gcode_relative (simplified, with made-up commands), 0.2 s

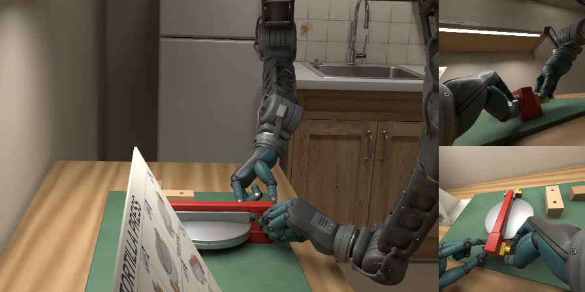R 184 29 50, -3 72 -69, 89 -30 -35, 12, tips 14 28 124, 15 65 126, 7 44 63, -10 43 56. L 204 104 48, 42 -78 -47, -56 18 -81, 8, tips 16 -30 124, 15 -61 126, 6 -45 63, -10 -42 56. Base. Camera 742 1114 496, -38 -89 -25, -92 38 4

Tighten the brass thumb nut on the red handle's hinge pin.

T1 G91 G1 X0.0 Y0.0 Z0.0 A0.0 B0.0 C0.0 S17.0
T1 M100 (thumb) -0.2 -4.6 0.4
T1 M100 (index) -0.1 4.9 0.4
T2 G91 G1 X0.0 Y0.0 Z0.0 A0.0 B0.0 C0.0 S13.2
T2 M100 (thumb) -0.1 4.5 0.2
T2 M100 (index) -0.1 -4.3 0.4
